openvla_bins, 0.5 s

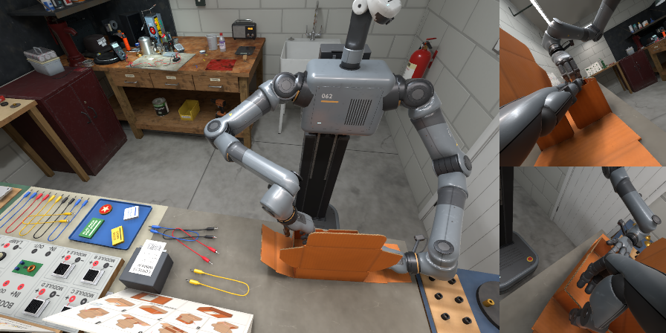R 157 230 816, -10 71 69, 99 5 9, 35, tips 17 21 123, 26 72 125, 6 72 124, -15 73 121. L 387 315 834, -46 42 78, 87 40 30, 28, tips 58 -103 74, 33 -142 96, 6 -153 101, -22 -144 97. Base. Camera 831, -4 -71 -70

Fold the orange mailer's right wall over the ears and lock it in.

122 106 108 127 183 109 94 128 128 128 128 128 128 128 128 128 128 128 128 128 128 128 128 128 128 73 127 128 129 128 128 128 128 128 128 128 128 128 128 128 128
